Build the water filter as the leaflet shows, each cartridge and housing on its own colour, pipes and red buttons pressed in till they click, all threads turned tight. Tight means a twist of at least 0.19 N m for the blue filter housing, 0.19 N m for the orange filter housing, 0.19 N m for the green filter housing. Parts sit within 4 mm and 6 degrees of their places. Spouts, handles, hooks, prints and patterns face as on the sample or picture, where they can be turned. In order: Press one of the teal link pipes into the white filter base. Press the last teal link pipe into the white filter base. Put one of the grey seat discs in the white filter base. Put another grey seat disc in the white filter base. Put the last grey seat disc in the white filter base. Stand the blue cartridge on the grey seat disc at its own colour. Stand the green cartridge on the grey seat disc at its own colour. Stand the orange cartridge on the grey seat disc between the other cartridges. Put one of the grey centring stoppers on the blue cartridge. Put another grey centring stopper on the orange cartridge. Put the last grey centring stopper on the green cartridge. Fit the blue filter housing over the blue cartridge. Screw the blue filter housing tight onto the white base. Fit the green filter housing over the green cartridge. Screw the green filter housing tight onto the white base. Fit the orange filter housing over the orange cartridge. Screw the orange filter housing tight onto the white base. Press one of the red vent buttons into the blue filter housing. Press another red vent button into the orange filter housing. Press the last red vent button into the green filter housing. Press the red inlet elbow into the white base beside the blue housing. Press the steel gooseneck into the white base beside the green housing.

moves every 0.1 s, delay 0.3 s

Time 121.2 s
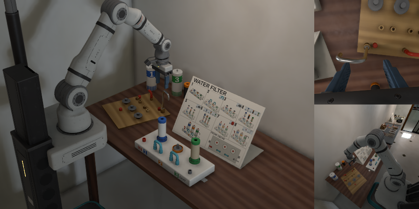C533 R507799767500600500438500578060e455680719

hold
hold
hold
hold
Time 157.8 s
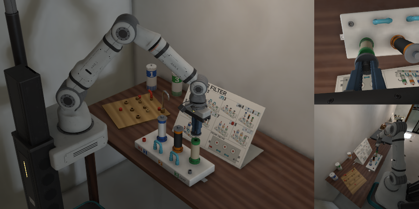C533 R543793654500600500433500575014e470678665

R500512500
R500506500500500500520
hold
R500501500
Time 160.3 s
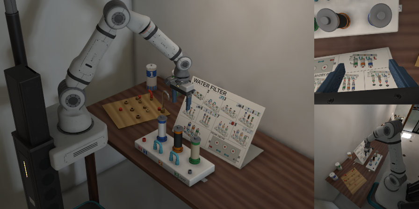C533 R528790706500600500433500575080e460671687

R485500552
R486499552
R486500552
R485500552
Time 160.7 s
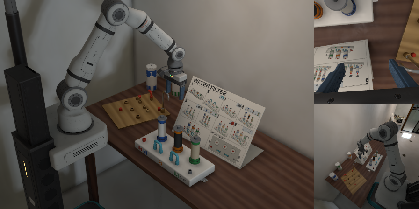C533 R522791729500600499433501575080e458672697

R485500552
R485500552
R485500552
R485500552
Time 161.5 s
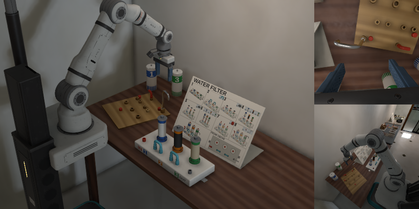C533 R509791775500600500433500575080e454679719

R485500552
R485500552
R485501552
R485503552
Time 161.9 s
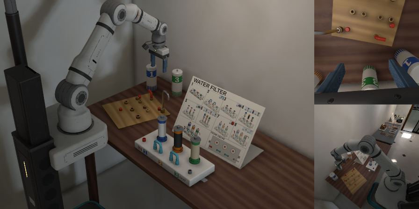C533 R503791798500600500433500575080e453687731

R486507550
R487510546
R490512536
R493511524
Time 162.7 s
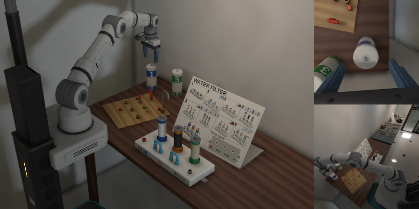C533 R492796835500600500433500574080e450713755

R500501499
R501509497
R502518496500500499500
R502523497
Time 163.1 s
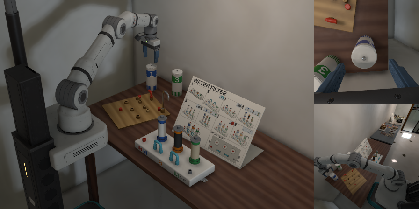C533 R492796835500600500433500574080e450714755

R501523499
R500522499
R500522499
R500520499
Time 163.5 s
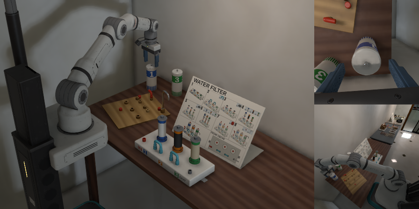C533 R493804834500600500433500574080e451715756

R500517500500500500460
R500510500500500500460
R500505500500500500460
hold
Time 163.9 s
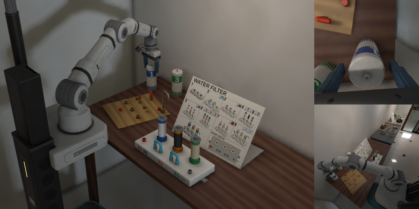C533 R493813834500600500433500574080e452720757

R500500500500500500460
R500499500500500500460
R500500500500500500490
R500500500500500500490
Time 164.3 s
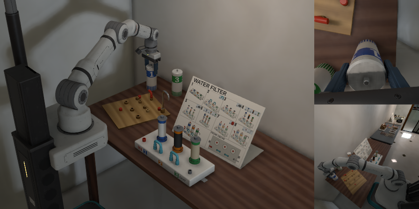C533 R493816834500600500433500574059e452722758

R500500500500500500490
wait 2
R499489500
R499477500
R500462499
R500452500
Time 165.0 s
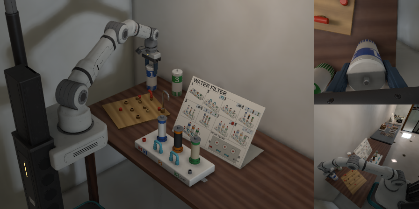C533 R493816834500600500433500574059e452722758

R500446500
R500444500
R500444500
R501446498
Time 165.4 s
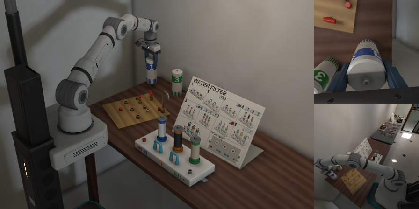C533 R493801834500600500433500574059e451715755

R501454493
R502463484
R503478469
R504489456
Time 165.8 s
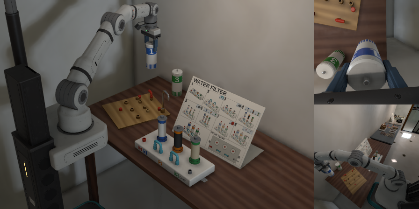C533 R493777834500600500433500574059e449707752

R504496448
R505498445
R505499445
R506499445
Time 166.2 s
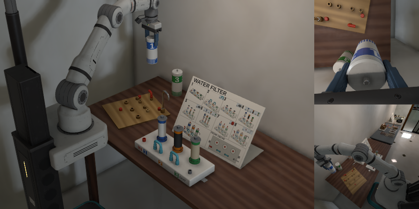C533 R494767821500600500433500574059e447693742

R506499445
R505499445
R505499445
R505498445
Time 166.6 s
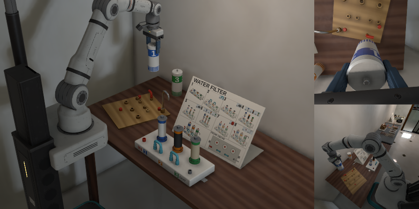C533 R496766797500600500433500574059e445678725

R506499445
R506499445
R505499445
R505499445
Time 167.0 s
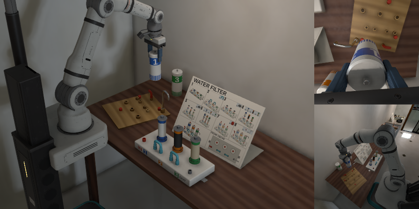C533 R499766773501600500433500574059e441669711

R505499446500501501500
R506499446
R506499445
R505499445
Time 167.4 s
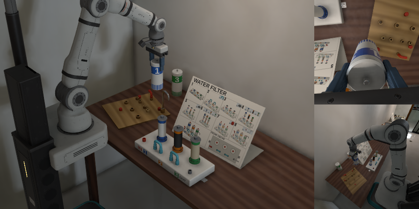C533 R501766749501600500433500574059e437663698

R505499446
R506499446
R506501447
R506501450
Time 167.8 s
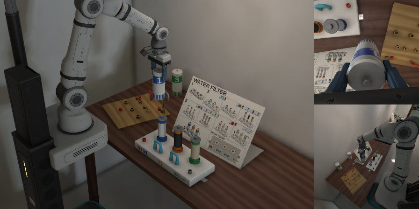C533 R504766725500600501434499575059e433660687

R505503461
R503504473
R502502486
hold
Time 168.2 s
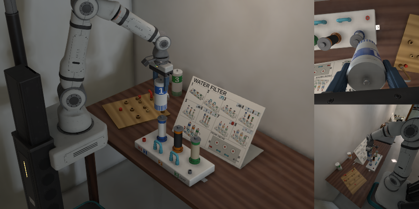C533 R506766702500600501434499575059e430659680

hold
hold
R501503502
R502509504
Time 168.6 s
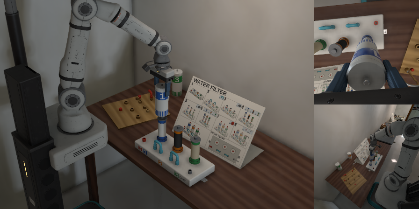C533 R507767694500600500434500575059e430658679

R502521503
R501532501
R500536500
R499536500
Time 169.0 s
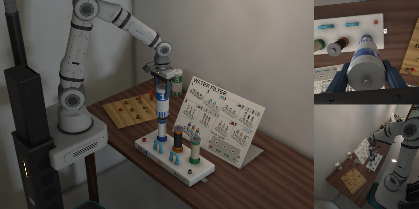C533 R507770696500600500434500575059e431659679

R499537500
R500536500
R500530500
R499523500
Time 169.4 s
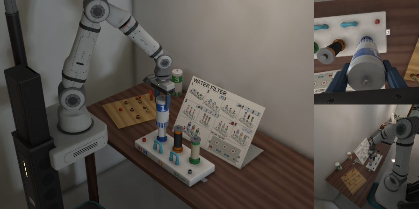C533 R507786696500600500434500575059e441662681

R499517500
R500513500
R500510500
R499508500
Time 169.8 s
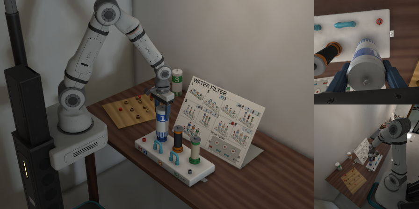C533 R507799696500600500434500575059e451666684

hold
R500501500
R501500501501500500500
hold
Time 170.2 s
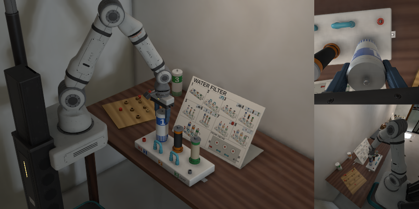C533 R507804695500600499434500575059e455668685

hold
R501500501501521500500
R501500501500541500500
R501500501500549500500
R501500501500551499500
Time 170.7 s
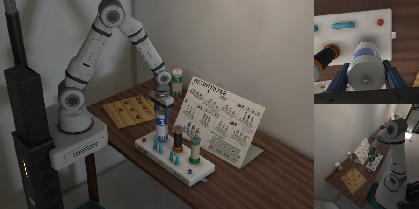C533 R507804695500600500434500575059e455668685

R501500501500551499500
R502500501500551499500
R502500501499551499500
R502500501499551500500
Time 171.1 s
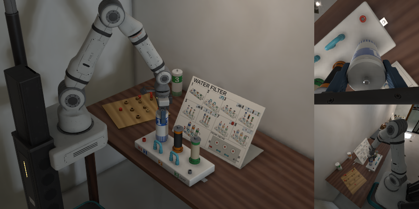C533 R507804695500600500495500600059e456668684

R501500501499550500500
R501500501499550500500
R501500501498551500500
R501500501498551500500
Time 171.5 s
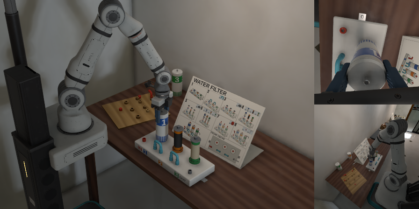C533 R507804695500600501565499576059e456668684

R501500501498551501500
R501500501498551501500
R501500501498550501500
R501500501498550501500
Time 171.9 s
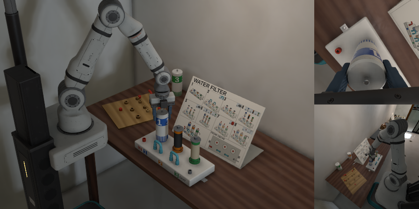C533 R507804695501600501599499512059e455668684

R501500501499551501500
R502500501499547502500
R502500501499530502500
hold
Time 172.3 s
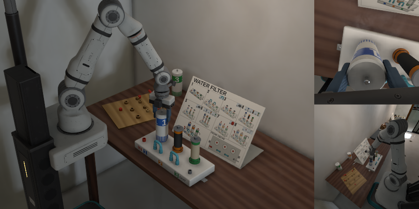C533 R507804695501600501581500441059e455668684

hold
hold
R502500501499501501510
R502500501499499501500
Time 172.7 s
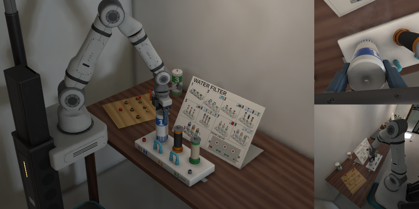C533 R507804695501600501547500412059e455668684

R502500501499480501500
R500500501499459502500
R499499500500449501500
R500499499500447501500
R500500499500447500500
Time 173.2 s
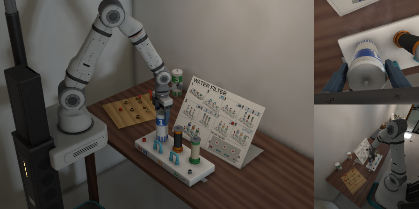C533 R507804696501600500557500418069e456668685

R500500500501448500500
R499500500501448501500
R500500500500447501500
R500500500500447500500
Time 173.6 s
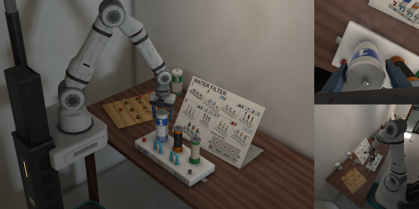C533 R507804696500600500598500482069e456669685

R500500500501448500500
R500499500501448500500
R500500500500447500500
R500500500500447500500
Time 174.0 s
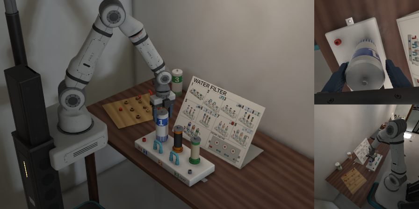C533 R507804696500600500582500557069e456669685

R500500500500447500500
R500500500500448500500
R500500500500448501500
R500499500500447501500
